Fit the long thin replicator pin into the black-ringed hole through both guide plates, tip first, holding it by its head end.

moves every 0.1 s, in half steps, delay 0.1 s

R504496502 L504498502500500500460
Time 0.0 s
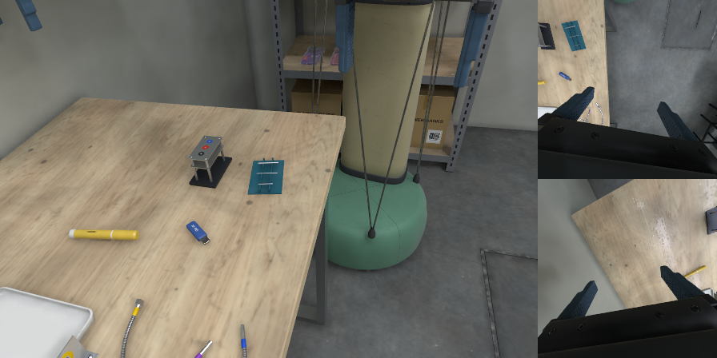C541 R376553432500600500589500454110e395545548 L532551346500600500589500454110e655508377

L495502510502494498460
L484510521506484497460
L471522535515470495460
L461534549519458494460
L452542558522452496460
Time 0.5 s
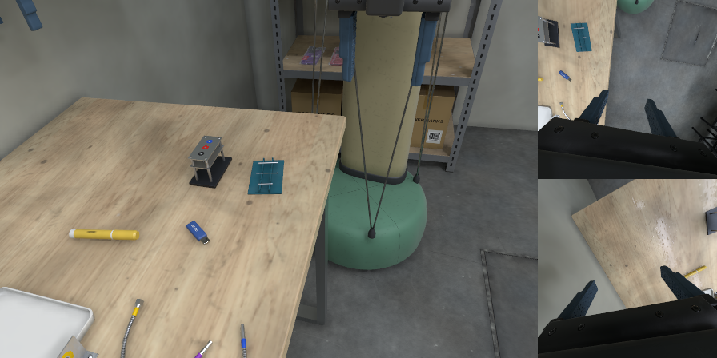C541 R376553432500600500589500454110e395545548 L526556353503599510597500474043e647512376

L452544558524448498473
L454548558528446499500e455552508
R504494500 L457548554528446503500
L459548552526444504500
L459550550526444506500
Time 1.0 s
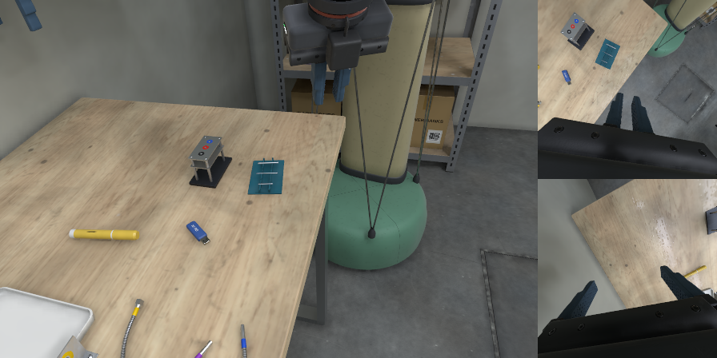C541 R376552432500600500589500454110e395546548 L512569368492594533597500525016e640527379

L461552547525446510500
L464554545523446514500
L468554541523446516500
L470554537520446518500e524564540
L473556536518446520500e530564545
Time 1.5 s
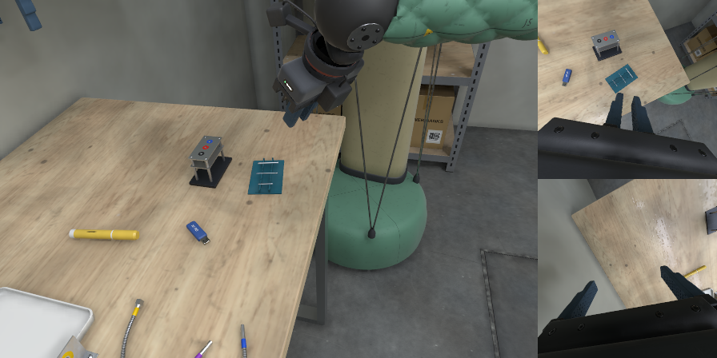C541 R376552432500600500589500454110e395545548 L502584380462583541572499569016e646544389

L473556534516446522500e533568551
R504498502 L475558530512448523500e533568555
L479556526510450523500
L484552523508452523500
L486550519506454523500
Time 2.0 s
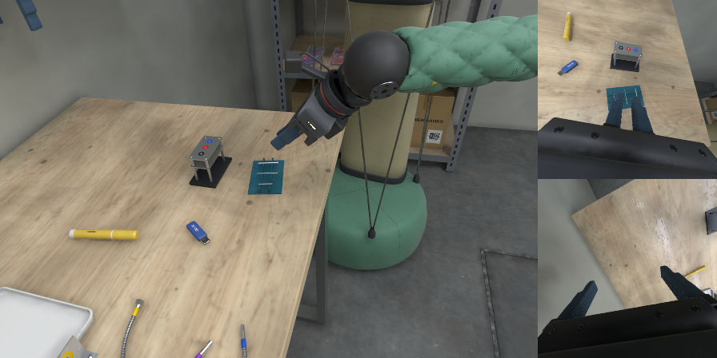C541 R376553432500600500589500454110e395545548 L495600387430567524532499595016e657561403

L490544517502460520500
L493532513500470516500
L495526510499480512500
L497524508499490506500
L498516504500496502500
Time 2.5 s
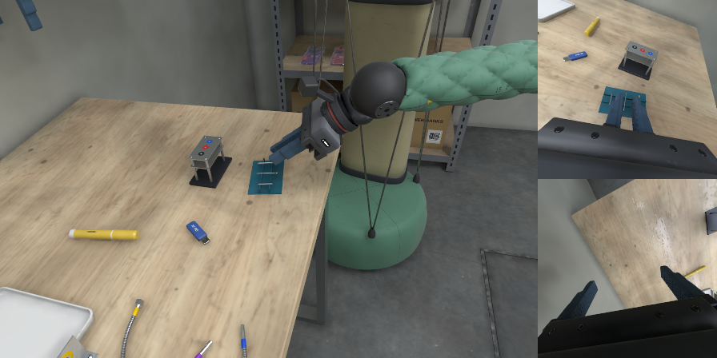C541 R376553432500600500589500454110e395545548 L492610391419558507508500600016e660572416

hold
hold
L504496502
hold
hold
hold
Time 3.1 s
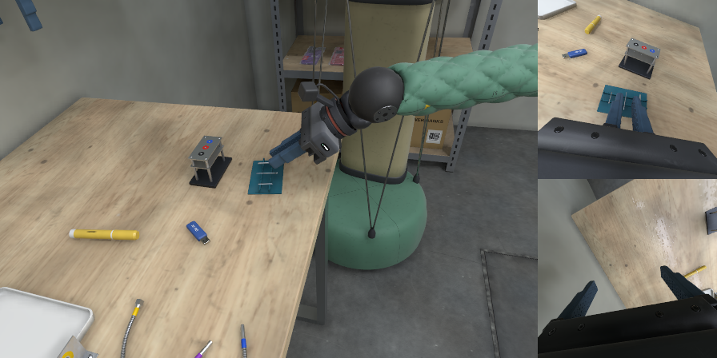C541 R376553432500600500589500454110e395545548 L492611391418558506508500600016e660573416

L504496502
L504494502
hold
hold
L502500500
L500512500e488500495
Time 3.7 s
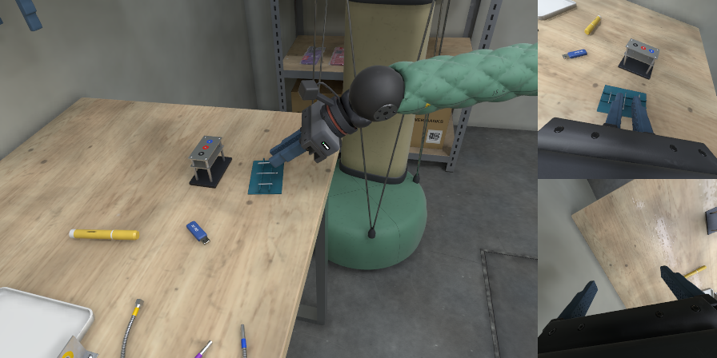C541 R376553432500600500589500454110e395545548 L492610391418558506508500600016e660573416

L500522500e486504497
L500526500e486508501
L502526502e488508503
L504518502e490506503
L504510502e490504501
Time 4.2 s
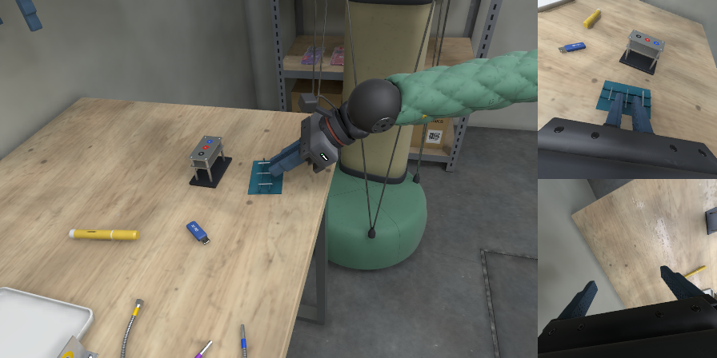C541 R376553432500600500589500454110e395545548 L492617391418558506508500600016e659574417

L502504500e490502497
L502500500
hold
hold
L502496500500500500484
hold
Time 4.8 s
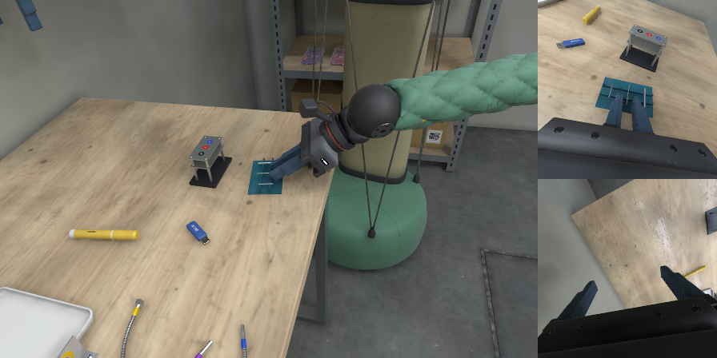C541 R376553432500600500589500454110e395545548 L492618391418558506508500600016e659574417

hold
L504498502
L502492502496502500500
L502478500490508497500
L498466498483516492500
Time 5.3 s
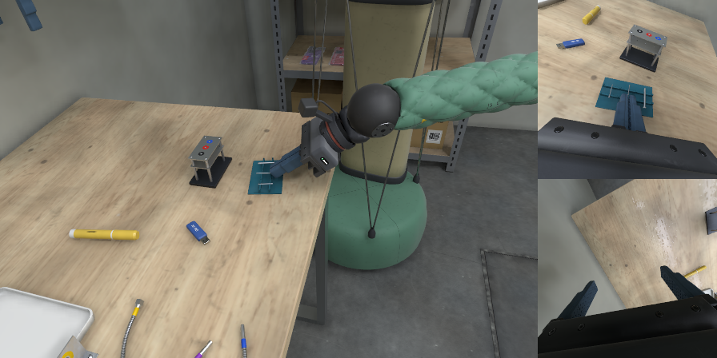C541 R376553432500600500589500454110e395546548 L491617391419558506509502600002e659573416

L495458493473526487500
L489454493463534482500
L482452494458540480500
L476452496456542478500e438444432
L474454498456542478500e432442435
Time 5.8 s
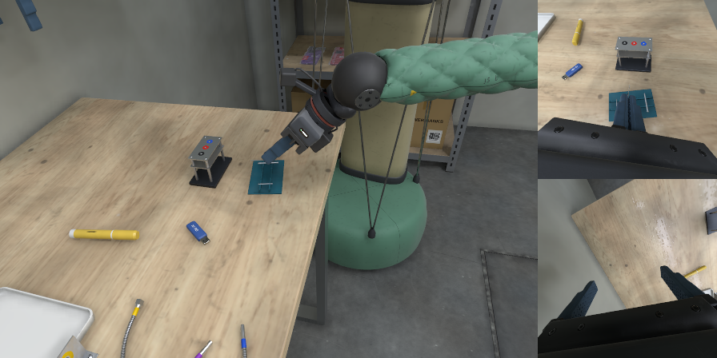C541 R376553432500600500589500454110e395546548 L488606389431571508539528588002e650561401

L470458497456542478500e427446443
L468464501456542478500e421450448
L466466501456542478500
L464470503456542478500
L461474504456542478500
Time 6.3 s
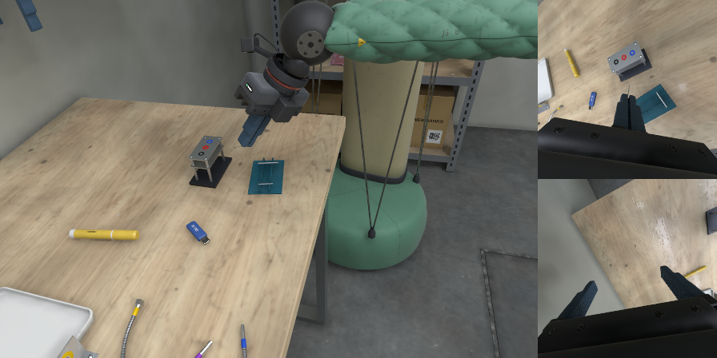C541 R376553432500600500589500454110e395546548 L478597388449586498575546548002e631547388

L461478506456542478500
L461482508456542478500e412452474
L463486509456542478500e414450476
L467490509456542480500e419454482
L469494511456542480500e423460489
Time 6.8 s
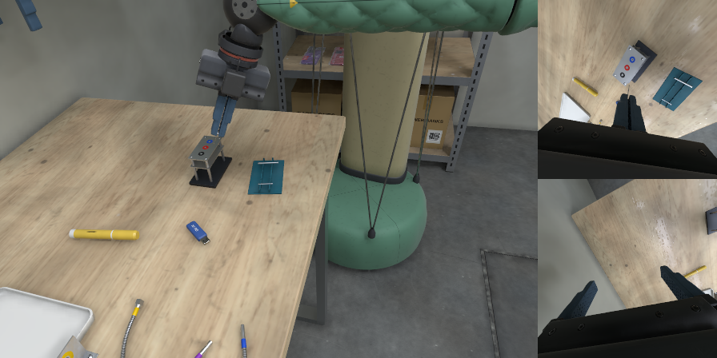C541 R376553432500600500589500454110e395546548 L467593390463590479593537495002e611534381

L471498513456542478500e424462493
L477504512458540480500e434464494
L483504510463536482500
L489506511469530485500
L495506508477520490500
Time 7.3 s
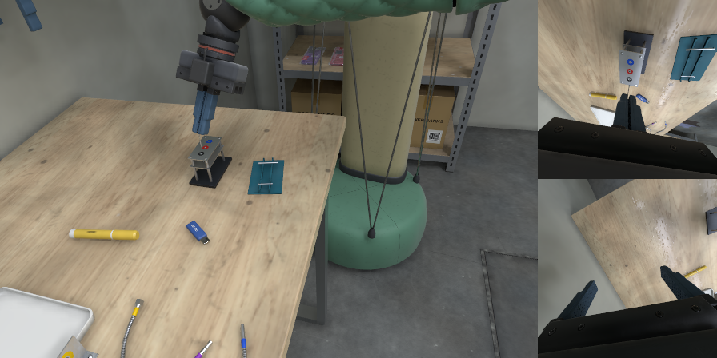C541 R376553432500600500589500454110e395545548 L460594392467584457587509451002e596524379

L499508506486512495500
L502506502494506497500
hold
hold
L502498502500500500500
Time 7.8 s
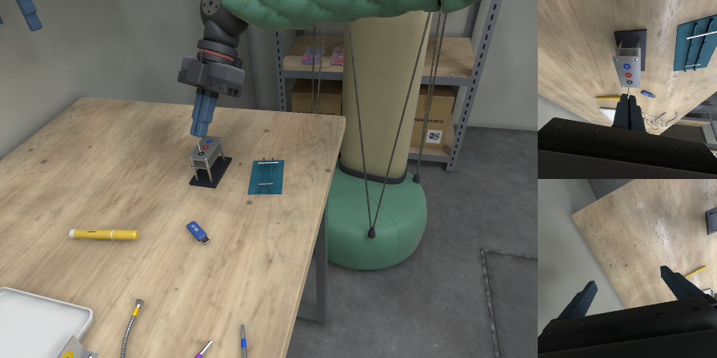C541 R376553432500600500589500454110e395545548 L459596393467581452583500444002e594524379

hold
hold
L504498500
L504502500500500498500
L504504500
L502504502
